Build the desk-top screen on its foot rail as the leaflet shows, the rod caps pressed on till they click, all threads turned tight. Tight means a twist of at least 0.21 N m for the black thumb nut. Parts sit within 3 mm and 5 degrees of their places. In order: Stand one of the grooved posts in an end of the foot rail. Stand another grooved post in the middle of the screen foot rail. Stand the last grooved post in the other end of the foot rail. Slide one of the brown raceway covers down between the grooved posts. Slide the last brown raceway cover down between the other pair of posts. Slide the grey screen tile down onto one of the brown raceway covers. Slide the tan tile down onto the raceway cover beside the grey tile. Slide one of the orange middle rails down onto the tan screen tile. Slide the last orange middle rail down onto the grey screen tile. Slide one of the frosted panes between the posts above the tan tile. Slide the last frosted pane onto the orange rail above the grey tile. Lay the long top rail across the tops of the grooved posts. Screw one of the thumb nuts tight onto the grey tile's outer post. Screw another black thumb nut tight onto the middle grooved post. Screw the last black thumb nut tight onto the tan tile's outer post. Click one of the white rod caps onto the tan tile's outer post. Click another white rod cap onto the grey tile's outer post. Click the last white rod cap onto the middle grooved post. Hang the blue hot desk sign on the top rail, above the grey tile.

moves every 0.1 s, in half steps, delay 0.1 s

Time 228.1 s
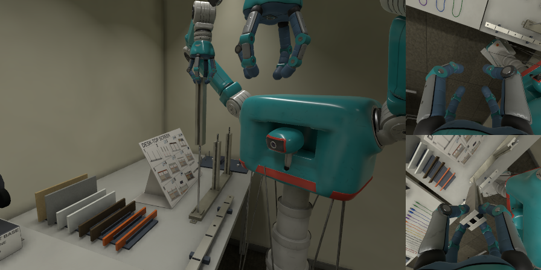C511 R492489441500600500593500463023t500481622i516500622m500518622r483500622e485453511 L519488335500600500434500575050t500531623i532500623m500468623r468500623e588450352

Ri496503499r505504499
Ri496503498r505504498
R502496501i496503498r505504498
R502492501i496503498m500486493r504504498
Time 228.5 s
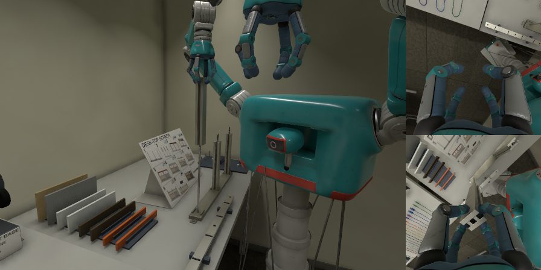C511 R493489441500600500593500463023t500481622i517500622m500518622r483500622e485453511 L519488335500600500434500575050t500531623i532500623m500468623r468500623e588450352

R503488502i496503498r504504498
R508490498i496503498r504504498
R512494491i496503499r505504498
R517496487i496503499r505504498
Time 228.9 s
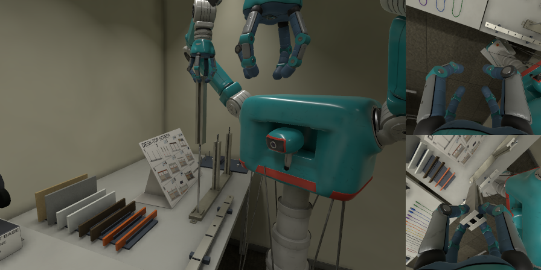C511 R493488441500600500593500463023t500481622i517500621m500518622r483500622e485452510 L519488336500600500434500575050t500531623i532500623m500468623r468500623e588450352

R520496486i496503498r505504498
R519496488i496503498r505504498
R514496492i496503498r505504498
R510496494i496503498r505504498
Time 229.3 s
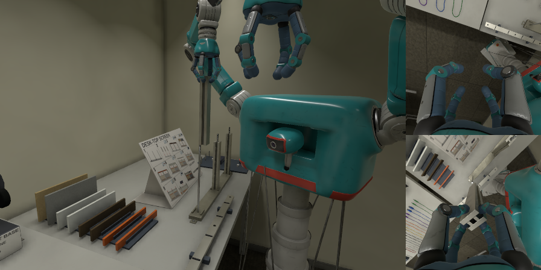C511 R497488438500600500593500463023t500481622i517500622m500518622r483500622e486451507 L519488335500600500434500575050t500531623i532500623m500468623r468500623e588450352

R508496498i496503498r505504498
R505496499i496503498r505504498
Ri496503498r505504498
Ri496503498r505504498
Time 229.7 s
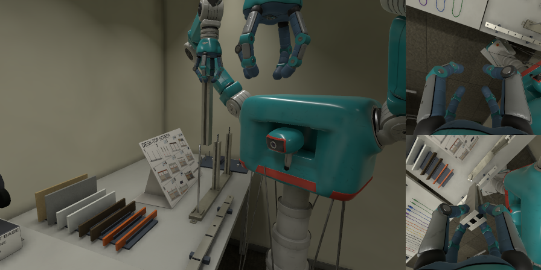C511 R498488437500600500593500463023t500481622i517500622m500518622r483500622e487450506 L519488335500600500434500575050t500531623i532500623m500468623r468500623e588450352

Ri496503498r505504498
Ri496503499r505504498
Ri496503499r505504498
Ri496503498r505504498
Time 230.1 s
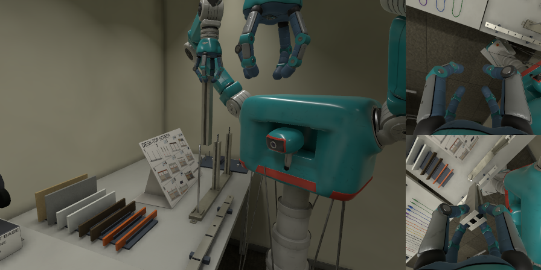C511 R498488437500600500593500463023t500481622i517500621m500518622r483500622e486450506 L519488335500600500434500575050t500531623i532500623m500468623r468500623e588450352

Ri496503498r505504498
Ri496503498r505504498
Ri496503498r505504498
Ri496503498r505504498
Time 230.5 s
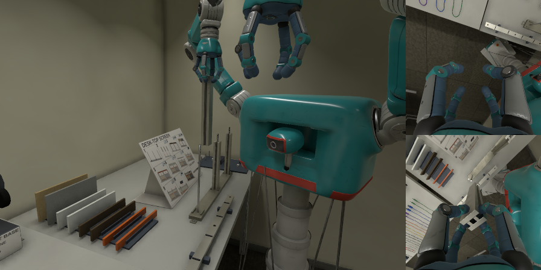C511 R498488437500600500593500463023t500481622i517500622m500518622r483500622e486450506 L519488335500600500434500575050t500531623i532500623m500468623r468500623e588450352

R501496503i496503498r505504498
R492498509i496503498r505504498
R486498515i496503499r505504498
R483498518i496503499r505504498
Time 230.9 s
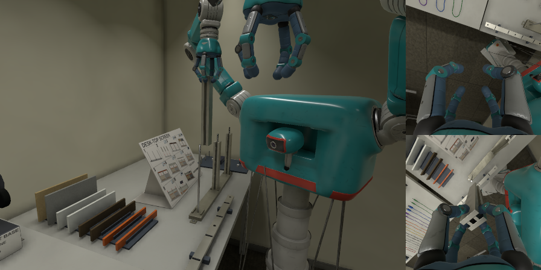C511 R497488437500600500593500463023t500481622i517500621m500518622r483500622e486451507 L519488335500600500434500575050t500531623i532500623m500468623r468500623e588450352

R484498516i496503498r505504498
R488498512i496503498r505504498
R492498509i496503498r505504498
R494498506i496503498r505504498
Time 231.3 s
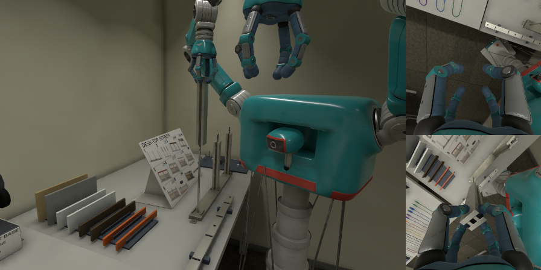C511 R494488440500600500593500463023t500481622i517500622m500518622r483500622e485453510 L519488335500600500434500575050t500531623i532500623m500468623r468500623e588450352

R497496505i496503498r505504498
Ri496503498r505504498
Ri496503499r505504498
R502496501i496503499r505504498
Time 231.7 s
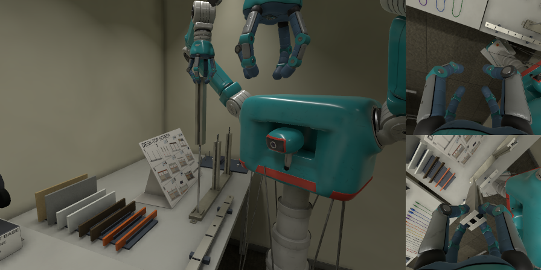C511 R492489441500600500593500463023t500481622i517500621m500518622r483500622e484453511 L519488335500600500434500575050t500531623i532500623m500468623r468500623e588450352

Ri496503498r505504498
Ri496503498r505504498
R500496500i496503498r505504498
Ri496503498r505504498
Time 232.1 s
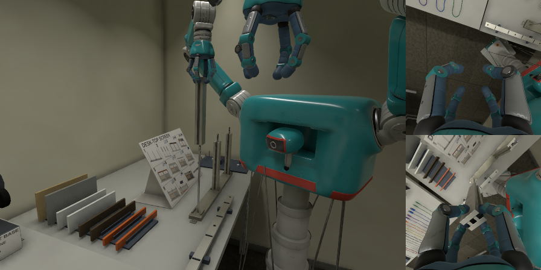C511 R492489441500600500593500463023t500481622i517500622m500518622r483500622e484453511 L519488335500600500434500575050t500531623i532500623m500468623r468500623e588450352

R500496500i496503498r505504498
Ri496503498r505504498
Ri496503499r505504498
Ri496503499r505504498
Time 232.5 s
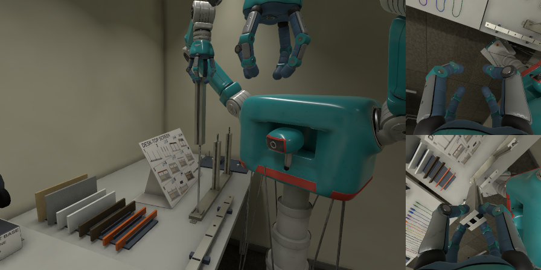C511 R492489441500600500593500463023t500481622i517500622m500518622r483500622e484453511 L519488335500600500434500575050t500531623i532500623m500468623r468500623e588450352

Ri496503498r505504498
R502498501i496503498r505504498
R502502501i496503498r505504498
R502506501i496503498r505504498
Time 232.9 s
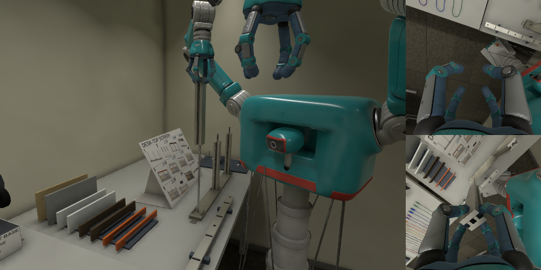C511 R492489441500600500593500463023t500481622i517500622m500518622r483500622e484453511 L519488335500600500434500575050t500531623i532500623m500468623r468500623e588450352

R502496501i496503499m500487494r505504498
Ri496503499r505504498
Ri496503499r505504498
Ri496503498m500486493r505504498
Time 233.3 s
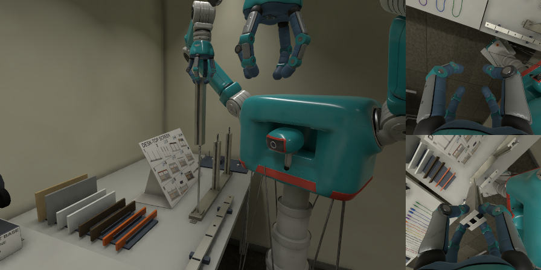C511 R492489441500600500593500463023t500481622i517500622m500518622r483500622e484453511 L519488335500600500434500575050t500531623i532500623m500468623r468500623e588450352

Ri496503498r505504498
Ri496503498r505504498
R502496501i496503498r505504498
R502492501i496503498r505504498
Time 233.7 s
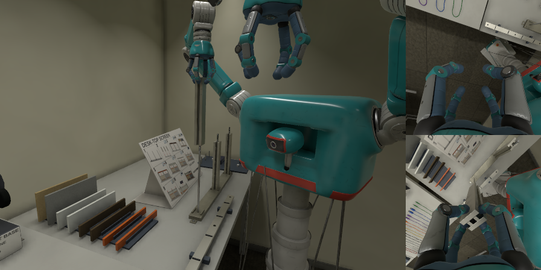C511 R492489441500600500593500463023t500481622i517500622m500518622r483500622e484453511 L519488335500600500434500575050t500531623i532500623m500468623r468500623e588450352

R502488501i496503498r505504498
R506490497i496503498r505504498
R513494494i496503498r505504498
R519496488i496503499r505504498
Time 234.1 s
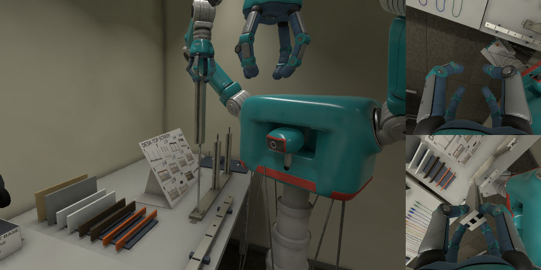C511 R492488441500600500593500463023t500481622i517500621m500518622r483500622e484453510 L519488336500600500434500575050t500531623i532500623m500468623r468500623e588450352

R522496487i496503499r505504498
R519496488i496503499r505504498
R515496490i496503498r505504498
R510496494i496503498r505504498
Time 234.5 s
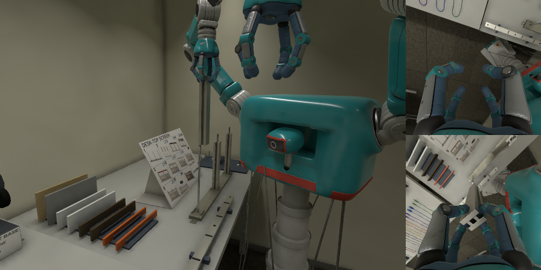C511 R496488438500600500593500463023t500481622i517500622m500518622r483500622e485451507 L519488335500600500434500575050t500531623i532500623m500468623r468500623e588450352

R506496497i496503498r505504498
R505496499i496503498r505504498
Ri496503498r505504498
Ri496503498r505504498
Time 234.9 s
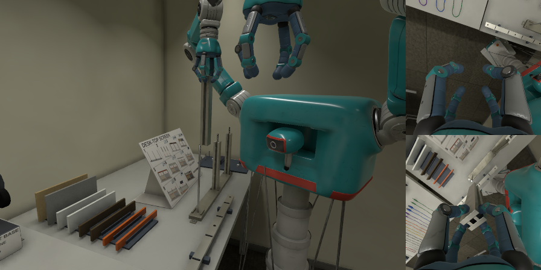C511 R498488437500600500593500463023t500481622i517500622m500518622r483500622e486450506 L519488335500600500434500575050t500531623i532500623m500468623r468500623e588450352

Ri496503498r505504498
Ri496503498r505504498
Ri496503498r505504498
Ri496503499r505504498
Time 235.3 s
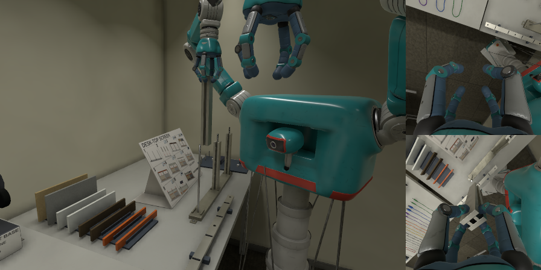C511 R498488437500600500593500463023t500481622i517500622m500518622r483500622e486450506 L519488335500600500434500575050t500531623i532500623m500468623r468500623e588450352

Ri496503499r505504498
Ri496503499r505504498
Ri496503498r505504498
Ri496503498r505504498
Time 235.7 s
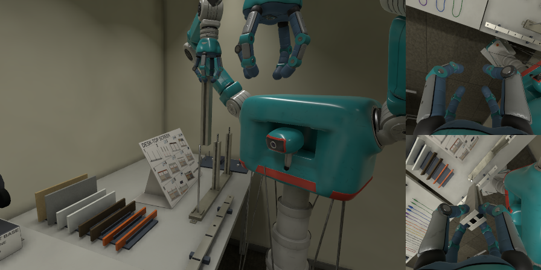C511 R498488437500600500593500463023t500481622i517500622m500518622r483500622e486450506 L519488335500600500434500575050t500531623i532500623m500468623r468500623e588450352

R501496503i496503498r505504498
R493498508i496503498r505504498
R487498513i496503498r505504498
R484498516i496503498r505504498
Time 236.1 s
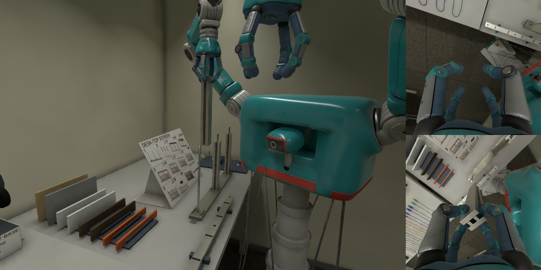C511 R497488437500600500593500463023t500481622i517500622m500518622r483500622e486451507 L519488335500600500434500575050t500531623i532500623m500468623r468500623e588450352

R484498516i496503499r505504498
R487498513i496503499r505504498
R492498509i496503498r505504498
R496498507i496503498r505504498
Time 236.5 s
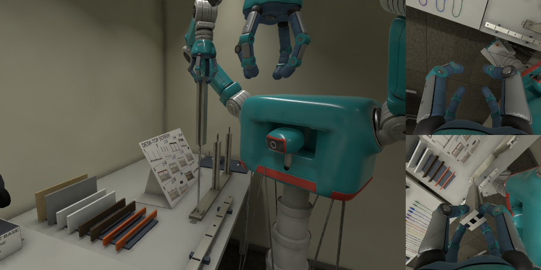C511 R493488440500600500593500463023t500481622i517500622m500518622r483500622e484453510 L519488336500600500434500575050t500531623i532500623m500468623r468500623e588450352

R497498505i496503498r505504498
Ri496503498r505504498
Ri496503498r505504498
Ri496503499r505504498
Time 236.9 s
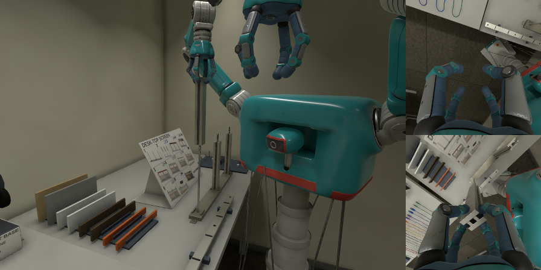C511 R492489441500600500593500463023t500481622i517500622m500518622r483500622e484454511 L519488336500600500434500575050t500531623i532500623m500468623r468500623e588450352

Ri496503499r505504498
Ri496503499r505504498
R502498504i496503498r505504498
R502500504i496503498r505504498
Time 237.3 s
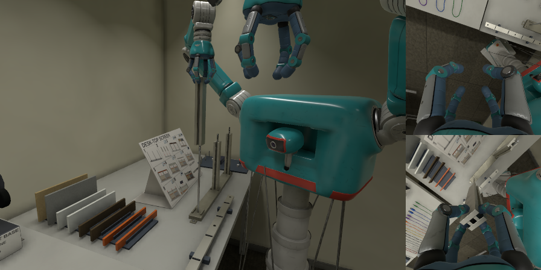C511 R492489441500600500593500463023t500481622i517500622m500518622r483500622e484454511 L519488335500600500434500575050t500531623i532500623m500468623r468500623e588450352

R502504504i496503498r505504498
R502496501i496503498r505504498
Ri496503499m500487494r504504499
Ri496503498r504504498
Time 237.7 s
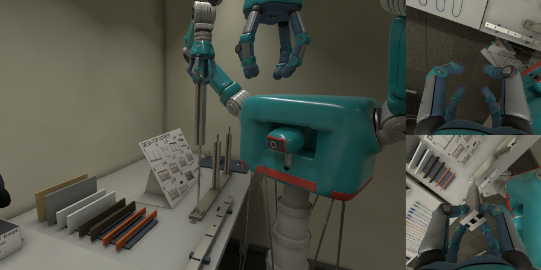C511 R493489442500600500593500463023t500481622i517500622m500518621r483500622e484454511 L519488336500600500434500575050t500531623i532500623m500468623r468500623e588450352

Ri496503499r505504498
Ri496503499m500486493r505504498
Ri496503499r505504498
Ri496503498r505504498
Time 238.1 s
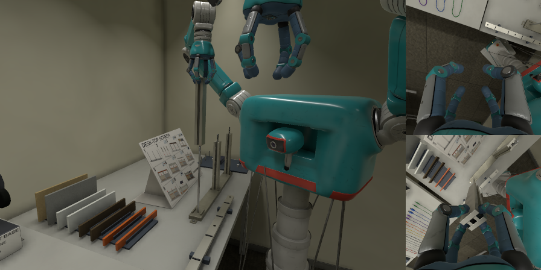C511 R492489441500600500593500463023t500481622i517500622m500518622r483500622e484454511 L519488336500600500434500575050t500531623i532500623m500468623r468500623e588450352

R502492501i496503498r505504498
R502488501i496503498r505504498
R505490499i496503498r505504498
R512494495i496503498r505504498
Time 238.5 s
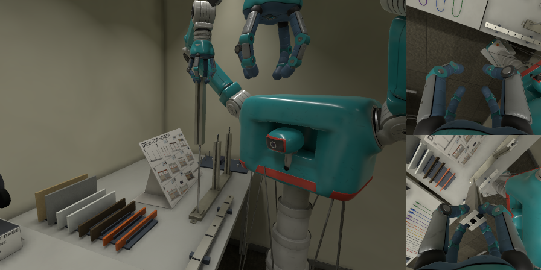C511 R492488441500600500593500463023t500481622i517500622m500518622r483500622e484454511 L519488335500600500434500575050t500531623i532500623m500468623r468500623e588450352

R518494490i496503498r505504498
R521496484i496503499r505504498
R520496486i496503499r505504498
R515496490i496503499r505504498
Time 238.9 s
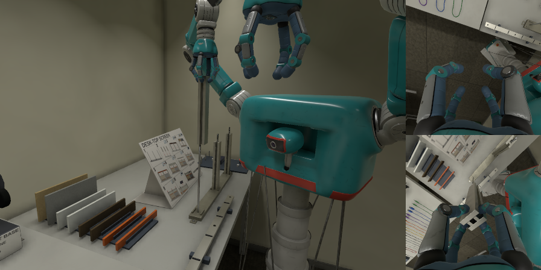C511 R496488439500600500593500463023t500481622i517500622m500518622r483500622e485452508 L519488335500600500434500575050t500531623i532500623m500468623r468500623e588450352

R510496494i496503498r504504498
R508496498i496503498r505504498
R505496499i496503498r505504498
Ri496503498r505504498
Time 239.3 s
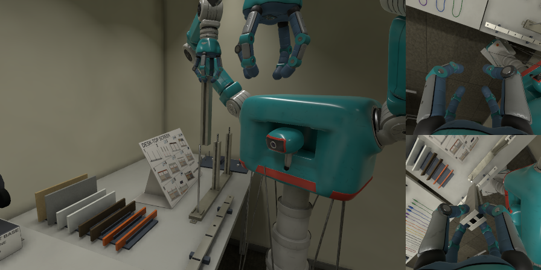C511 R498488437500600500593500463023t500481622i517500622m500518622r483500622e485451507 L519488335500600500434500575050t500531623i532500623m500468623r468500623e588450352

Ri496503498r505504498
Ri496504498r505504498
Ri496504498r505504498
Ri496504499r505504498
Ri496504499r505504498
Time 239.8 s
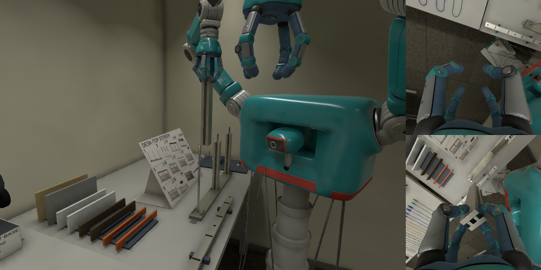C511 R498488437500600500593500463023t500481622i517500622m500518622r483500622e485451506 L519488335500600500434500575050t500531623i532500623m500468623r468500623e588450352

Ri496504499r505504498
Ri496504498r504504498
Ri496504498r504504498
Ri496504498r505504498
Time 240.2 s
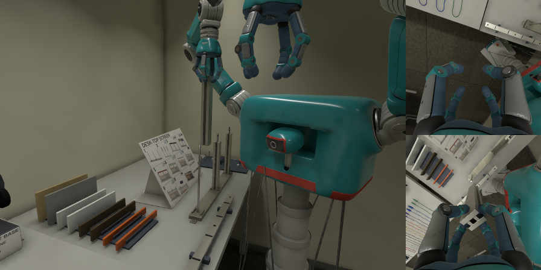C511 R498488437500600500593500463023t500481622i517500622m500518622r483500622e485451506 L519488335500600500434500575050t500531623i532500623m500468623r468500623e588450352

Ri496504498r505504498
R496496507i496504498r505504498
R489498514i496504498r505504498
R484500519i496504498r505504498
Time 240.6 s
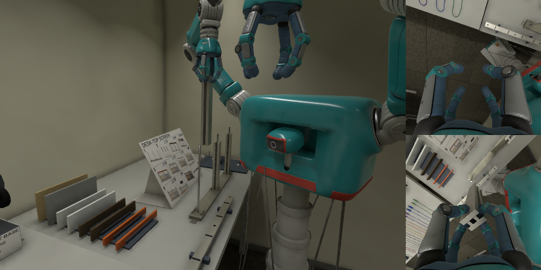C511 R497488437500600500593500463023t500481622i517500622m500518622r483500622e485451507 L519488335500600500434500575050t500531623i532500623m500468623r468500623e588450352

R485500517i496504498r505504498
R487498513i496504498r505504498
R491496511i496504499r505504498
R495496509i496504499r505504498
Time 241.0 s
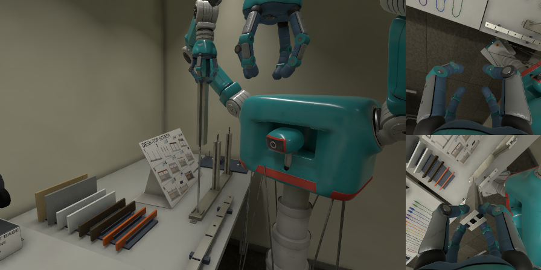C511 R494488441500600500593500463023t500481622i517500622m500518622r483500622e484453510 L519488335500600500434500575050t500531623i532500623m500468623r468500623e588450352

R497498505i496504499r505504498
Ri496504498r504504498
R501496503i496504498r504504498
Ri496504498r504504498
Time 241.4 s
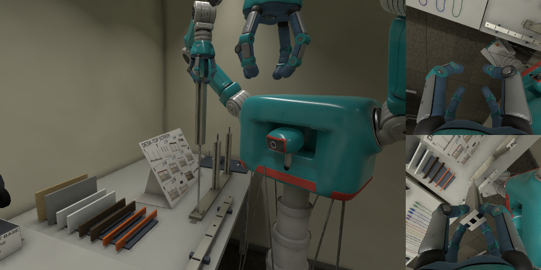C511 R493489442500600500593500463023t500481622i517500622m500518622r483500622e483454511 L519488335500600500434500575050t500531623i532500623m500468623r468500623e588450352

Ri496504498r505504498
Ri496504498m499486493r505504498
R503498499i496504498m499486493r505504498
R503500499i496504498m499486493r505504498
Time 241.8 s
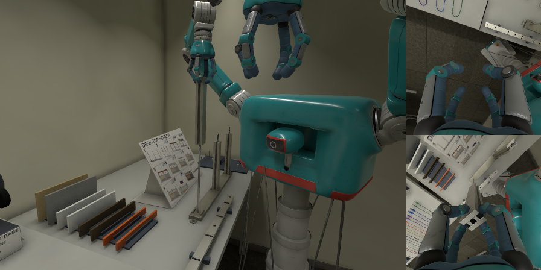C511 R493488442500600500593500463023t500481622i517500622m500518622r483500622e483454511 L519488335500600500434500575050t500531623i532500623m500468623r468500623e588450352

R502504501i496504498m499486493r505504498
R502506501i496504498m499486493r505504498
R502508501i496504498m499486493r504504498
R502506501i496504498m499486493r504504498
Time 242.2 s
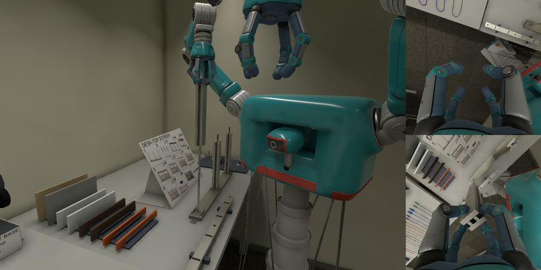C511 R493490442500600500593500463023t500481622i517500622m500518622r483500622e483455511 L519488335500600500434500575050t500531623i532500623m500468623r468500623e588450352

R502502501i496504498m499486493r504504498
Ri496504498m499486493r505504498
Ri496504499m499486493r505504498
Ri496504499m499486493r505504498
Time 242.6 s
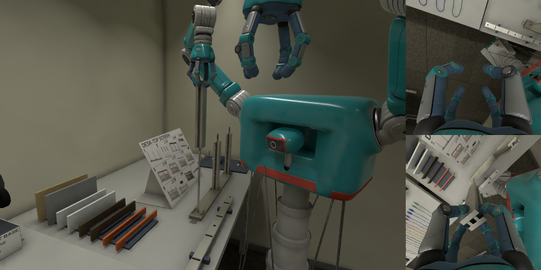C511 R493492442500600500593500463023t500481622i517500622m500518622r483500622e483455511 L519488335500600500434500575050t500531623i532500623m500468623r468500623e588450352

R502498501i496504498m499486493r504504498
R502512501i496504498m499486493r504504498
R502530501i496504498m499486493r504504498
R503552499500498500500i496504498m499486493r505504498e493510508
R503568499i496504498m499486493r505504498e490512506
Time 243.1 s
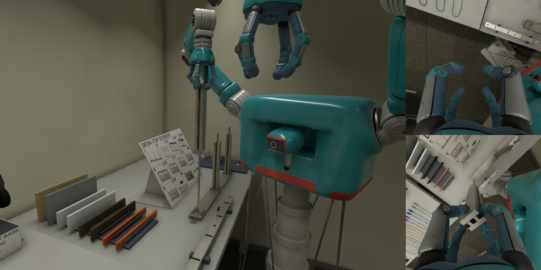C511 R493495442500600500593500463023t500481622i517500622m500518622r483500621e482456512 L519488335500600500434500575050t500531623i532500623m500468623r468500623e588450352

R503580499500498500500i496504498m499486493r505504498e484518504
R502586501i496504498m499486493r504504498e483520501
R500590500i496504499m499486493r504504498e483518497
R501588498i496504499m499486493r504504498
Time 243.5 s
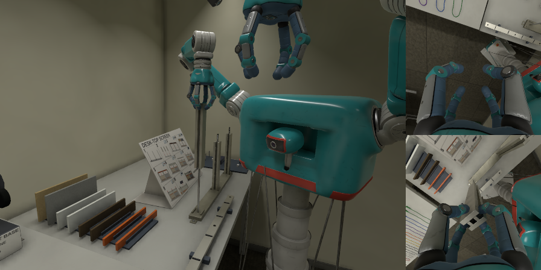C511 R493513442500600500593500464023t500481622i517500622m500518622r483500621e479460512 L519488335500600500434500575050t500531623i532500623m500468623r468500623e588450352

R502588501i496504499m499486493r505504498
R502590501i496504498m499486493r505504498
R500590500i496504498m499486493r505504498
R500588500i496504498m499486493r505504498
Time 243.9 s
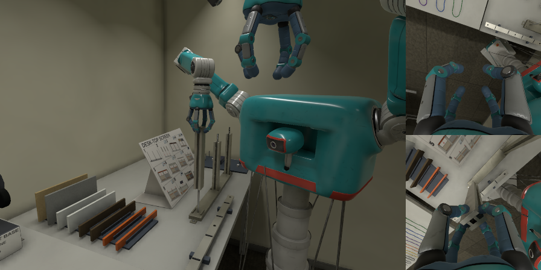C511 R493534441500600501593500464023t500481622i516500622m500518622r483500622e474464509 L519488336500600500434500575050t500531623i532500623m500468623r468500623e588450352

R502574501i496504499m499486493r504504499e482514471
R502556501i496504499m499486493r504504499e486510476
R502540501i496504498m499486493r504504498e491510481
R502528501i496504498m499486493r504504498
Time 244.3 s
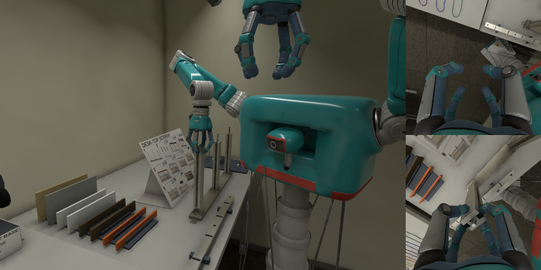C511 R493551442500600501594500465023t500481622i517500622m500518622r483500622e470467503 L519488336500600500434500575050t500531623i532500623m500468623r468500623e588450352

R500514500i496504498m499486493r505504498
Ri496504498m499486493r504504498
Ri496504498m499486493r504504498
Ri496504498m499486493r504504498
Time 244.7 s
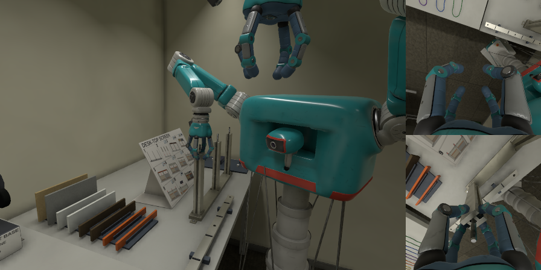C511 R493556442500600500594500465023t500481622i517500622m500518622r483500622e469469501 L519488336500600500434500575050t500531623i532500623m500468623r468500623e588450352

Ri496504498m499486493r504504498
Ri496504498m499486493r504504498
R502496501i496504498m499486493r504504498
R502500501i496504498m499486493r504504498
R500504500i496504499m499486493r504504498
R500506500i496504499m499486493r504504498
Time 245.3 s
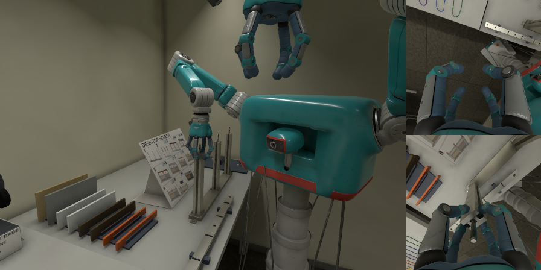C511 R493556442500600500593500464023t500481622i517500621m500518622r483500622e469469501 L519488336500600500434500575050t500531623i532500623m500468623r468500623e588450352

R500506500i496504498m499486493r504504498
R502496501i496504499m499487494r504504499
Ri496504499m499487494r504504499
Ri496504499m499487494r504504499
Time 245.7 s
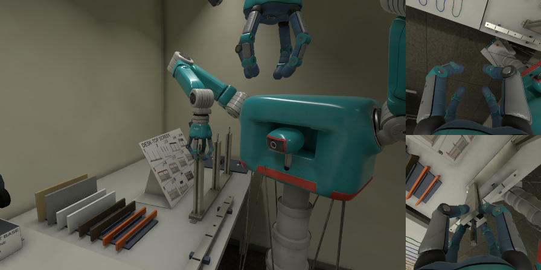C511 R493557442500600500593500464023t500482622i517500621m500518621r483500621e468469500 L519488336500600500434500575050t500531623i532500623m500468623r468500623e588450352

Ri496504498m499486493r504504498
Ri496504498m499486493r504504498
Ri496504498m499486493r504504498
R500498500t500504498i498502499m500491496r503502499
Rt500501500i499500500m500498500r501500500
Rt500499500i501500500m500501500r499500500
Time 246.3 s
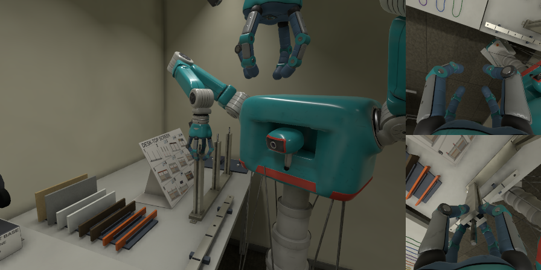C511 R493557442500600500593500465024t500481622i517500622m500518622r483500622e468469500 L519488336500600500434500575050t500531623i532500623m500468623r468500623e588450352

Rt500497500i503500500m500502500r497500500
Rt500496500i504500500m500503500r496500500
Rt500493500i509500501m500507500r490500501
Rt500494501i512500502m500507501r487500502
Ri514500502r485500502
